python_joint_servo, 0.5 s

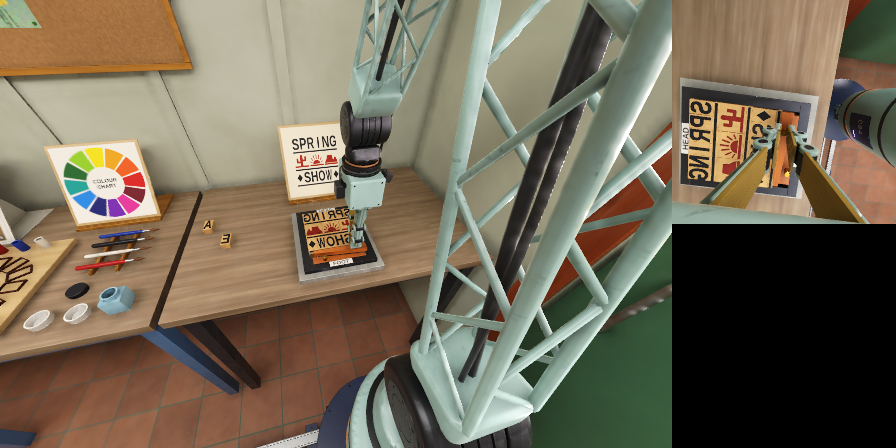R joints 16 9 141 0 29 -89, 433 -112 84, 0 0 -100, -96 30 0, 11. Torso joints 10. Base. Head -29 43. Camera 52 169 584, 64 -36 -68, -49 -87 0
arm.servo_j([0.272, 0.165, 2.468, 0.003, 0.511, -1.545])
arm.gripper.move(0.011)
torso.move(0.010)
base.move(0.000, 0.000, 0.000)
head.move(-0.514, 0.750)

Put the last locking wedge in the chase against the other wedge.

arm.servo_j([0.270, 0.185, 2.486, 0.002, 0.467, -1.540])
arm.gripper.move(0.000)
head.move(-0.512, 0.751)
